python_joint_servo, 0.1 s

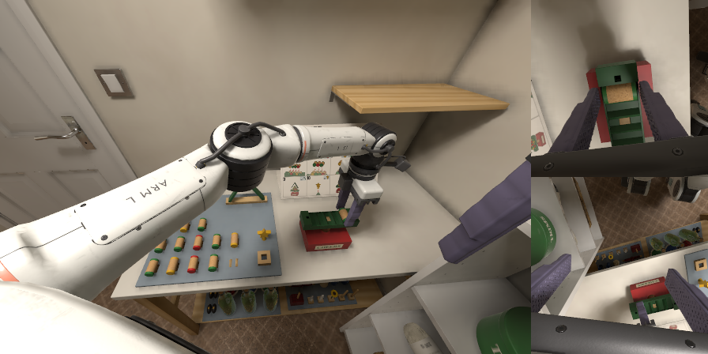R joints 136 51 -95 118 -50 102 -109, 310 -200 384, 0 0 -100, 0 100 0, 128. L joints 91 -15 -105 36 -76 79 -16, 555 -84 121, 2 -4 -100, -91 -41 0, 54. Torso joints 371. Base. Head 20 41. Camera 149 29 569, 71 26 -66, 35 -94 0
right.servo_j([2.369, 0.887, -1.665, 2.065, -0.871, 1.786, -1.910])
right.gripper.move(0.128)
left.servo_j([1.593, -0.263, -1.840, 0.628, -1.320, 1.385, -0.276])
left.gripper.move(0.054)
torso.move(0.371)
base.move(0.000, 0.000, 0.000)
head.move(0.354, 0.714)

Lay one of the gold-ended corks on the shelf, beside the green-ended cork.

right.servo_j([2.369, 0.885, -1.666, 2.064, -0.871, 1.786, -1.909])
left.servo_j([1.647, -0.194, -1.824, 0.749, -1.311, 1.401, -0.229])
